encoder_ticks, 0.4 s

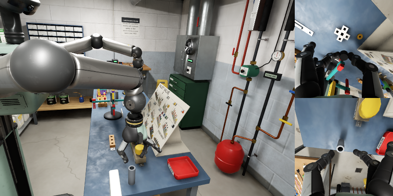R joints 115 53 -122 110 -74 9 131, 496 -314 119, 1 0 -100, 98 22 1, 49, tips 0 -34 144, 23 103 129, 0 32 146, -23 103 129. L joints 112 33 -125 72 -75 24 -113, 633 316 154, -2 1 -100, 52 -86 -2, 17, tips 0 18 144, 23 -78 145, 0 -16 146, -23 -79 145. Torso joints 745. Base. Camera 387 -840 564, 26 90 -35, 96 -26 5
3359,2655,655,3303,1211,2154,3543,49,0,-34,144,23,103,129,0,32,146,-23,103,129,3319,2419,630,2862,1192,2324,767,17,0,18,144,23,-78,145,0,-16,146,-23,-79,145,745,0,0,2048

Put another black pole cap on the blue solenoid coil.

3360,2665,654,3303,1208,2152,3553,49,0,-34,144,23,103,129,0,33,146,-23,102,129,3332,2260,611,2773,1196,2407,865,2,0,8,140,23,-78,145,0,-1,140,-23,-77,146,744,0,0,2048
